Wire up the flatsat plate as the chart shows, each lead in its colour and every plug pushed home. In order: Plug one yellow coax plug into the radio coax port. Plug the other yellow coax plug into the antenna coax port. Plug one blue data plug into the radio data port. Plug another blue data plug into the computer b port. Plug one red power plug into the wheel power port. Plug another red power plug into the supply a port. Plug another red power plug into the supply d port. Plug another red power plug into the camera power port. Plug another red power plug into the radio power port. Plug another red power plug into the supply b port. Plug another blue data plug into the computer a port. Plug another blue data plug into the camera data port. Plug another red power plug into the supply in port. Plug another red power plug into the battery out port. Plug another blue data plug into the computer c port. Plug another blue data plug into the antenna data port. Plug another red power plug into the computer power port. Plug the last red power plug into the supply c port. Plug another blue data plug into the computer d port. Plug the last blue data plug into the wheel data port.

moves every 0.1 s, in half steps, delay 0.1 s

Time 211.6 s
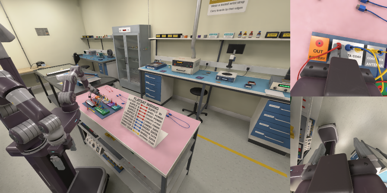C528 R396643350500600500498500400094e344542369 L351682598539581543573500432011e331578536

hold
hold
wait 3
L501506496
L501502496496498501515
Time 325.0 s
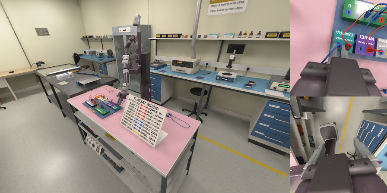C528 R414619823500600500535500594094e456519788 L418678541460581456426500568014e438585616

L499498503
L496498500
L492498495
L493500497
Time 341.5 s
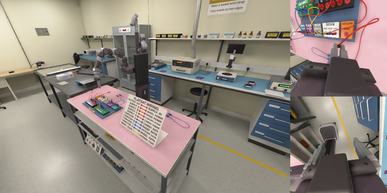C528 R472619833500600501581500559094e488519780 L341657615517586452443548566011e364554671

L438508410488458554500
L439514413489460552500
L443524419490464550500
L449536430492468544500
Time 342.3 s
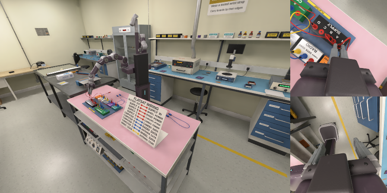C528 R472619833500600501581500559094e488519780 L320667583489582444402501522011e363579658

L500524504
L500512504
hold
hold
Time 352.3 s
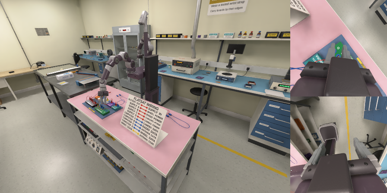C528 R473619777500600501564499577094e502519730 L386659513502582442400500497024e412566591

L498492509498508493527
L499486514498518483500
L496478525496532469500
L493470532493544460500
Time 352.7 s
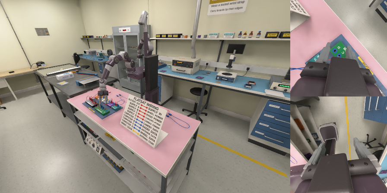C528 R473619777500600501564499577094e502519730 L386658514503581441400506503051e411565592

L491464538491552453500
L491462541490556447500
L489462540489558449500
L488464539488558450500
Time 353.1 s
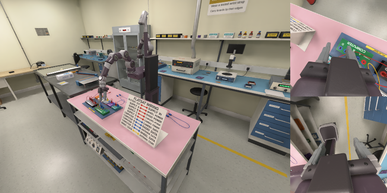C528 R473619777500600501564499577094e502519730 L384651522507575434415539536051e409559599

L488464539488556450500
L488464539487556452500
L485466539487558455500
Re500498500 L484470543487558457500e513480538
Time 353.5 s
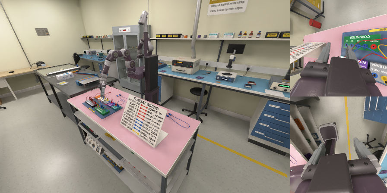C528 R473619777500600501564499577094e502519730 L381644530503566425457568559051e409553606

L483478548487558457500e515484537
L482486549488558460500e514486531
L479492550488558463500e513486525
L480496553490558464500e514488524
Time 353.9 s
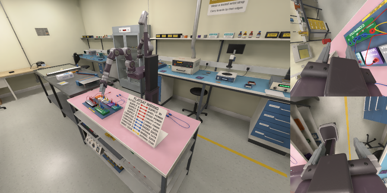C528 R473619777500600501564499577094e502519730 L377639540489560421507580559051e412549614

L478498554489558469500e517490523
L478500554489558471500e521492521
L480500555488558476500e523492520
Re500500500 L480498555489558479500e527494518
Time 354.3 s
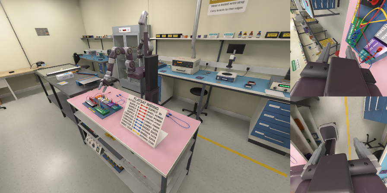C528 R473619777500600501564499577094e502519730 L372639551470558424549578539051e415547619

L479498557491556483500
L479498557491554485500
L478500559490554490500e513490500
Re500500500 L478500559490554493500e508490493
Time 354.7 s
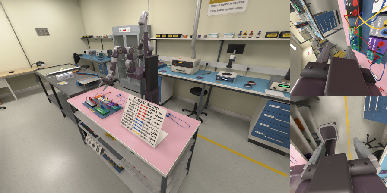C528 R473619777500600501564499577094e502519730 L368639563449557436570571508051e420545623

L478498559492552497500
L479498560494552498500
L479496560493552502500
L481496561494550505500
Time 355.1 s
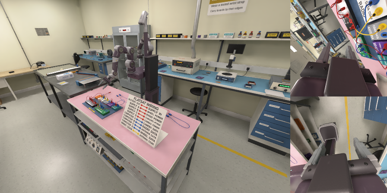C528 R473619777500600501564499577094e502519730 L363639576431556455570566475051e422543622

L481496561494550508500
L481496561493552510500
L481496561494552511500
L482494559495550514500
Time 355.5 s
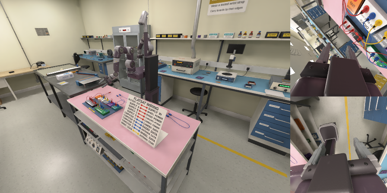C528 R473619777500600501564499577094e502519730 L359639589416551480553566447051e423545619

L481492561494552518500
L482492562494554521500
L485494562493554522500
L488496561492556524500
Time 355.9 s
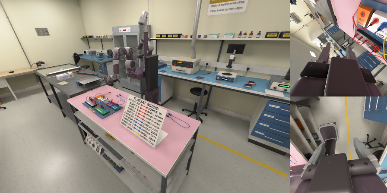C528 R473619777500600501564500577094e502519730 L355638603410542512522567429051e421549614

L490500558489558527500
L493508555488560529500
L495522549486560527500
L497532543485562529500
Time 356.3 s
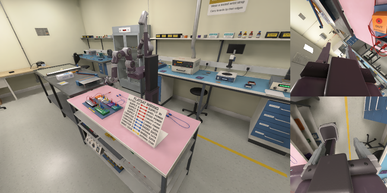C528 R473619777500600500564500577094e502519730 L353639616416528546478560423051e416558608

L501536541483566532500
L504540541479570534500
L505542542476572534500
L507544540474574533500
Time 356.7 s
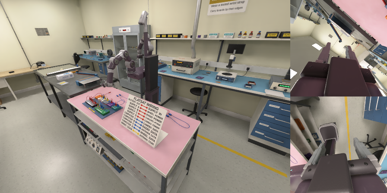C528 R473619777500600501564500577094e502519730 L352646625442521579431540439051e407574603

L509546537473578532500
L512546534472580529500
L513548533474582528500
L512548530472584526500
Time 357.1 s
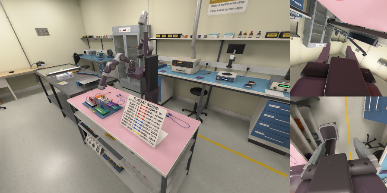C528 R473619777500600501564500577094e502519730 L354657633489530595402512485051e395587605

L510548526473586522500
L509548522474584518500
L510550520477572513500
L511550519483554509500
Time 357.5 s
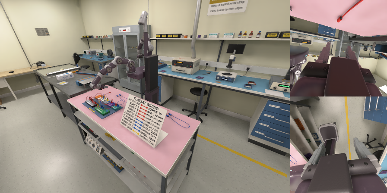C528 R473619777500600501564499577094e502519730 L356667638539549578411499545051e382598616

L511542516490532507500
L511532511495514504500
L508520506
L506508502
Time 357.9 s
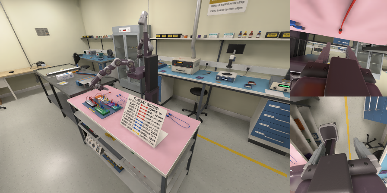C528 R473619778500600501564499577094e502519730 L358677641556557560427500568051e379605624

hold
hold
L502498501
hold
L502500501500500500473
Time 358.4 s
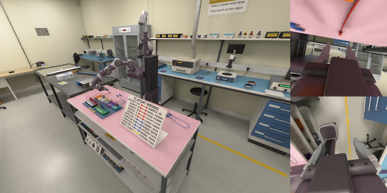C528 R473619777500600501564499577094e502519730 L358678642556557560427500568051e379606625

L506506505
L511516511500498500500
L517528518500496500500
L517536521500494500500
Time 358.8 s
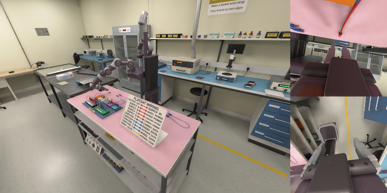C528 R473619777500600501564499577094e502519730 L359680643556557560426500568024e379607625

L515536517
L511532511499498502500
L507526508
L503518502
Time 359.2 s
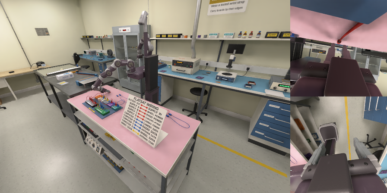C528 R473619777500600501564499577094e502519730 L361688646554557562425500566024e380611626

L503510500
L503506500
hold
hold
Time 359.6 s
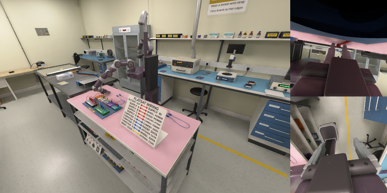C528 R473619777500600501564499577094e502519730 L361691646554557562424500566024e380614626

L502504501
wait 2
L504502501
L504498501498500499476
hold
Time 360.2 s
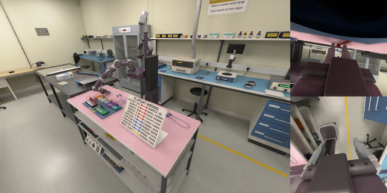C528 R473619777500600501564499577094e502519730 L362691646553557562424500565022e380614626

hold
hold
L504496501
L503486502
L502474501
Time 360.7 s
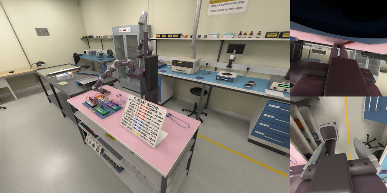C528 R473619777500600501564499577094e502519730 L362691646554557562424500565011e380613626

L500454500500494500500
L500438500501486496500
L498430503503468487500
L495430504504448478500
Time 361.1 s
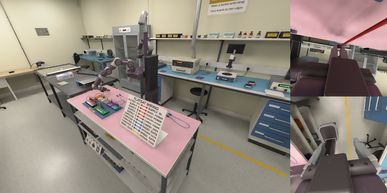C528 R473619777500600501564499577094e502519730 L361682647551557564421501562011e380604625

L490432503506432469500
L487434500507422462500
L486434499509420456500
L486434499511420453500
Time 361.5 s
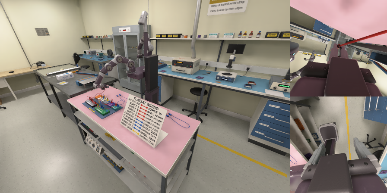C528 R473619777500600501564499577094e502519730 L359668647527546584404518521011e385591618

L484436498513422450500
L485436496515426448500
L486438492516428449500
L487440490516430449500
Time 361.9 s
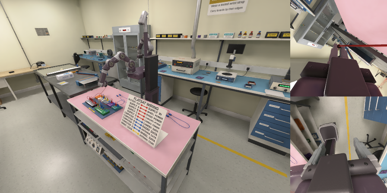C528 R473619777500600501564499577094e502519730 L356655646489536593420552471011e394577613

L489442491519434449500
L489442491519438452500
L490442490518440453500
L491444488519442456500
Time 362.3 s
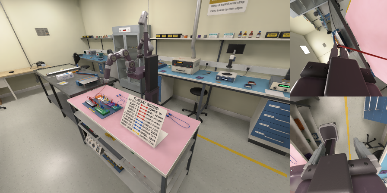C528 R473619777500600501564499577094e502519730 L353643644456534583466579450011e403562614

L491444488518444461500
L491444488517444465500
L491446488516446469500
L491448485518448473500
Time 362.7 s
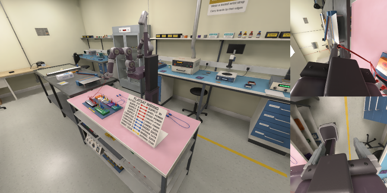C528 R473619777500600501564499577094e502519730 L351631641435540564513589457011e412546621

L490456477521448476500
Re500502500 L486466466521446479500e519454522
Re500504500 L481484453523444480500e504466511
L477496444527442481500
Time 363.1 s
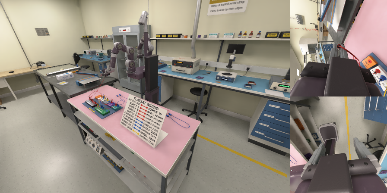C528 R473619778500600501564499577094e502519730 L349621636421545542542589482011e420534629

L475502440529442482500
L476502439529442485500
L482508445533442487500
L484518452534442488500
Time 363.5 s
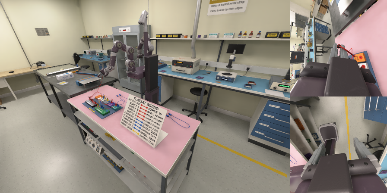C528 R473619777500600501564499577094e502519730 L343621624415550517553582522011e419531630

L490534464535444484500
L496546476537448481500
L499556484539448482500
L501560486539446482500
